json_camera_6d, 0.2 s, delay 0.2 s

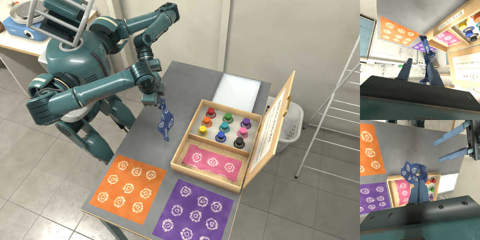R -84 -77 1037, 17 31 94, 10 -95 30, 2. L -120 -127 1149, 18 98 1, 98 -18 -10, 40. Base. Camera 1091, -5 -61 -79
{"right": {"position": [-0.084, -0.077, 1.037], "rotation": [-0.981, -0.044, 0.189, 0.100, -0.949, 0.297], "gripper": 0.002}, "left": {"position": [-0.120, -0.127, 1.149], "rotation": [0.099, -0.030, 0.995, 0.979, -0.175, -0.102], "gripper": 0.040}, "base": [0.000, 0.000, 0.000]}

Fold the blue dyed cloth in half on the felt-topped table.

{"right": {"position": [-0.084, -0.077, 1.036], "rotation": [-0.960, -0.167, 0.225, 0.225, -0.937, 0.266], "gripper": 0.000}, "left": {"position": [-0.119, -0.120, 1.144], "rotation": [-0.091, -0.004, 0.996, 0.969, -0.230, 0.087], "gripper": 0.040}, "base": [0.000, 0.000, 0.000]}
